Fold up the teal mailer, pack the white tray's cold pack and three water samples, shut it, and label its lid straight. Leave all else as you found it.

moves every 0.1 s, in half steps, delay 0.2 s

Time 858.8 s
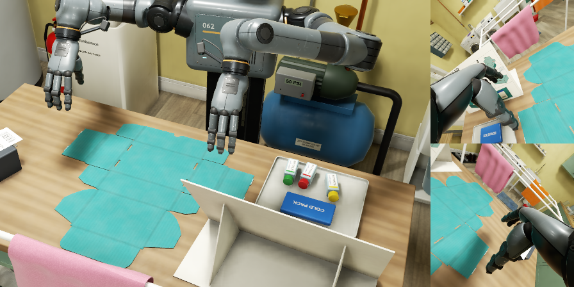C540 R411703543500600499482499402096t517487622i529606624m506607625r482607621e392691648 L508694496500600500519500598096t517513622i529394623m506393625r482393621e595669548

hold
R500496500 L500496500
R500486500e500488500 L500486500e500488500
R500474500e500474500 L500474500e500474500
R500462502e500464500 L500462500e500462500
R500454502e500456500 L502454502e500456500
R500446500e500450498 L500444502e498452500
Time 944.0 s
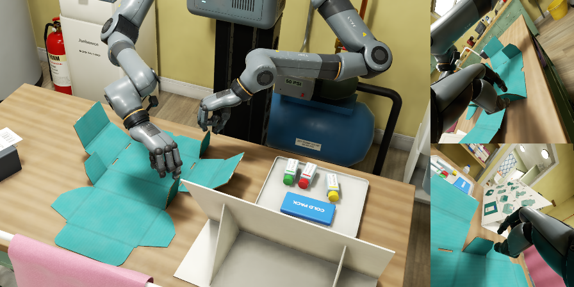C540 R477726490516593468570466437010t517528624i525565625m506544575r487540567e434694607 L503733545487597482599514503003t517468622i525441623m506456574r487459566e616696584

R502548502 Lt500502501i500497501
R500530502
hold
R500502500
hold
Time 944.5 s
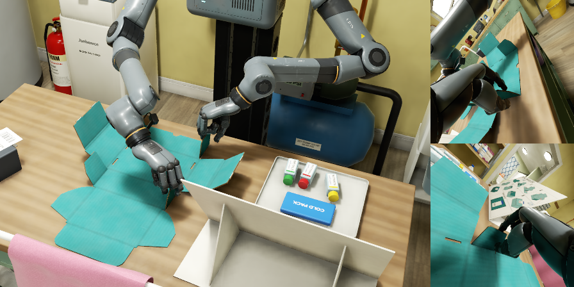C540 R478737489517593468571466439011t517527624i525565625m506544575r487540567e438695605 L502738545487598482599514503011t517473624i525435625m506456575r487460567e615697585

Rt500504500i500498500 Lt500496500i499504500
Rt500506500i499496500 Lt500494500i499506500
Rt500506500 Li499506500
Rt500505500i499495500 Lt500495500i499507500
Rt500505500i499495500 Lt500496500i499507500
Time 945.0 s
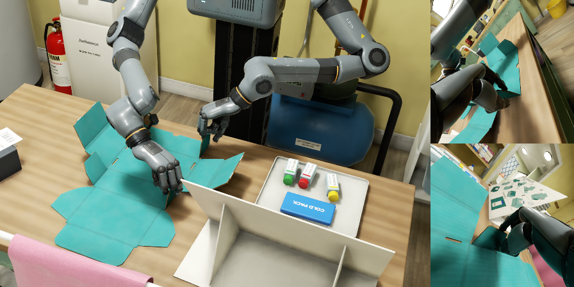C540 R478737489517593468571466439005t517531624i525562625m506544575r487540567e439695605 L502738545487598482599514503005t517469624i525439625m506456575r487460567e615697585

Rt500505500i499495500 Lt500496500i499507499
Rt500505500i499495500 Lt500495500i499506499
Rt500505500i499495500 Lt500495500
Rt500503500 Lt500499499i500502499
Rt501510496i499490495m500500499r500500499 Lt501489496i499512495m500500499r500500499
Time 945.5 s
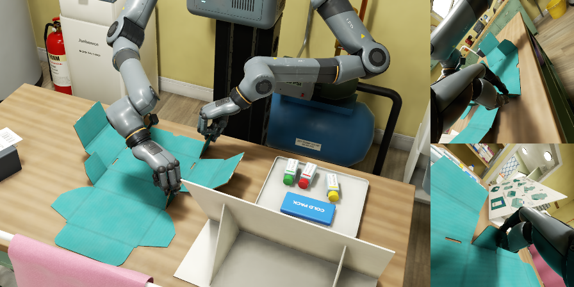C540 R478737489517593468571466439000t517538624i524556625m506544575r487540567e439695605 L502738545487598482599514503000t517463624i524447625m506456575r487460567e615697585

Rt503521491i498480490m500500497r500500497 Lt503479491i498522489m500500497r500500497
Rt504528486i498475485 Lt504473488i498527485
Rm500500497r500500497 Lt505474488m500500497r500500497
Rt505525488i498475486m500500497r500500497 Lm500500497r500500497
Rm500500497r500500497 Lm500500497r500500497
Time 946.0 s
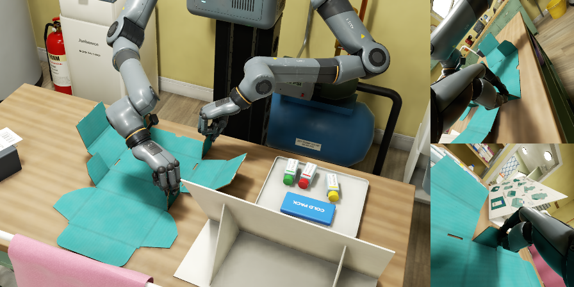C540 R478737489517593468571466439000t515542623i524553624m506544572r487540564e439695605 L502738545487598482599514503000t515460623i524450624m506456572r487460564e615697585

Rm500500497r500500497 Lm500500497r500500497
hold
Rt506525488m500500497r500501497 Lm500500497r500499497
hold
R502496502
Rm500500497r500501498 Lt506475489i498526485m500500497r500499498
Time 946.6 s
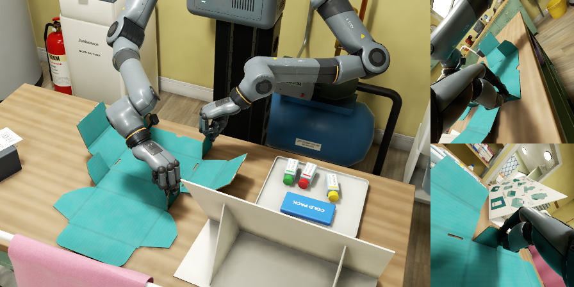C540 R478737489517593468571466438000t515542623i524553624m506544567r487541559e439695605 L502738545487598482599514503000t515460622i524450624m506456567r487459559e615697585

hold
hold
R503492509500496500500 L499494496496504499500
R506484515500492500500 L495488491490506500500
R507484519500492500500 L494484489488506500500
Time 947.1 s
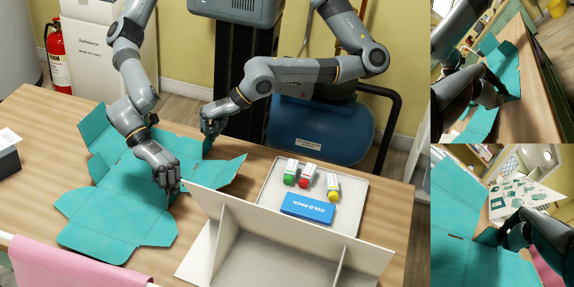C540 R478737489517593468571466439000t515542623i524553624m506544564r487542556e438695605 L502738545487597482599514503000t515460623i524450624m506456563r487458556e615697585

R509486522500492500500 L494484487488506500500
R509488522500492500500 L493486483488506500500
R511490522502492500500 L493486481486506502500t507474488m500499500r500499500
R510490524502494500500t509523489i498474485m500501500r500501500 L493488481486506502500
R510492524500494498500 L491488480488506502500
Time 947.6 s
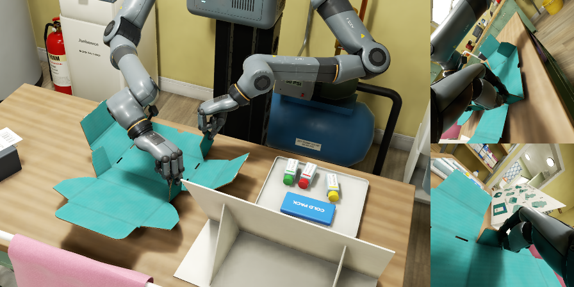C540 R480733494519593468575466443000t513543622i524553624m506544564r487542556e436696608 L501734542486595473599514496000t513460623i524451624m506456563r487458556e615696583

R512494526500492498500 L491490480488508500500
R512496526502492500500 L491492478486508500500
R512500526502492500500 L491494478486506502500
R512502526502492500500 L491496478488506502500t509474488i498523486
R512504526502492500500 L491498478488506502500
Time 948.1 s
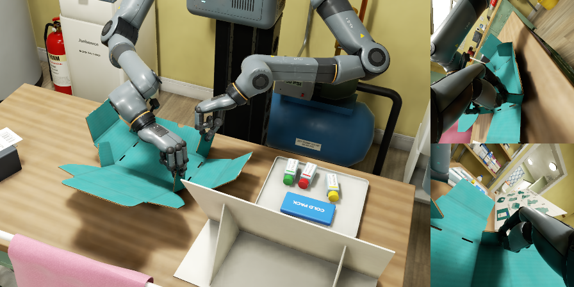C540 R482730500520593469578465447000t514543622i524553624m506545564r486543556e433698611 L499732538483591463598513489000t514460623i524451624m506455563r486457556e614696581

R510506524502492500500 L492500476488506502500
R510508524 L492502476486506502500
R510510524502496500500 L492506476486506502500t510474488
R510514524502496500500t510523489i498473484 L490508474489506502500
R511516522 L488512472491504503500
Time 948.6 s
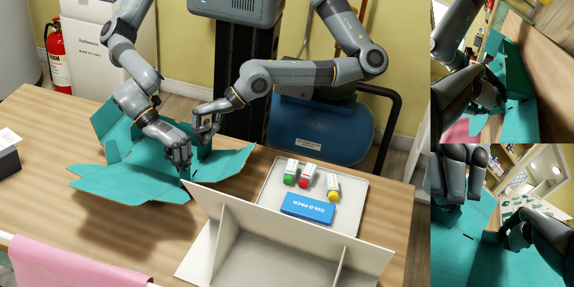C540 R485732506522593470580466451000t514543622i524553624m506545564r486543556e432700615 L496732532480587455598514483000t514461623i524452623m506455563r486457556e612696579

R509518522 L488516472
R509524522502496498500 L490518472496502499500
L494514477496502499500
hold
hold
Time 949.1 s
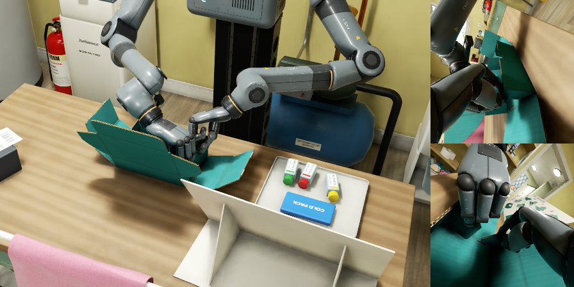C540 R487734510523593470581465453000t514544621i524553624m506545564r486543556e431702619 L494735527478584451597514479000t515462623i524452623m506455563r486457556e610696577

R502510502 Lt509472487i498522487
hold
R502510502502500500500t511521490i498473484
L499508496
L499512496
hold
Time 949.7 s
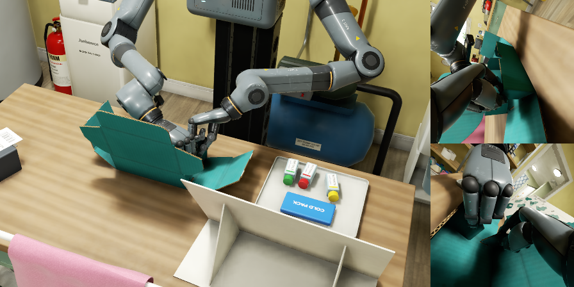C540 R487735510523593470581465453000t514544621i524553624m506545564r486543556e431703619 L494735526477584451597514479000t515462623i524452623m506455563r486457556e609696577

L501512494t510472487
hold
hold
Rt506511496i499485493 L501516494500498500500
Rt500501500i500499500 L499522494500496500500
Rt500499500i500501500 L499526494500496498500
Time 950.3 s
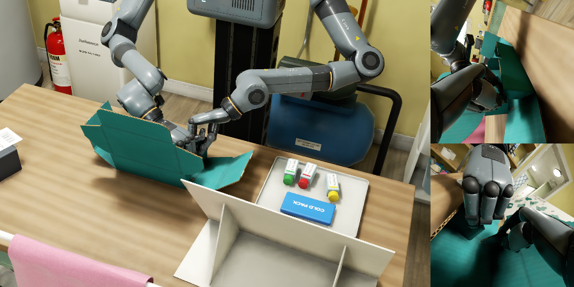C540 R487735511523593470581465453000t515544621i524553624m506545564r486543556e431703619 L494735526477584450597514479000t515462623i524452623m506455563r486457556e609697577

Ri500499500 L499528492t506473488i498523487
Rt501499500i500499499 L501528492503498496500
R497504495t501499500i500500499 L499528492
Rt502492500i501506499m500499503r500499502
Rt503489501i501508500m500499507r500499505
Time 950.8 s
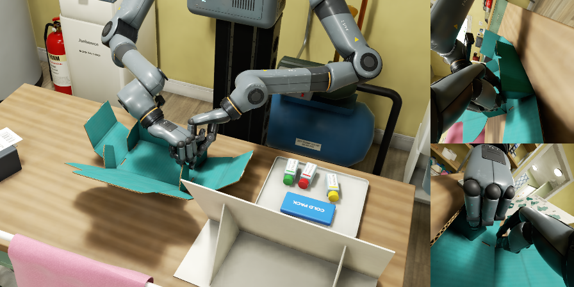C540 R487736511523593471581465453000t514541622i524556625m506545564r486543556e431703619 L493736526478583450597515482000t512461623i524452623m506455563r486457556e608698579

Rm500498507r500499505
Rt501495501i500502500m500500506r500499505
R499504494m500500505r500499505 L503524492
Rt500498500i500501500r500499505
Rt500498500
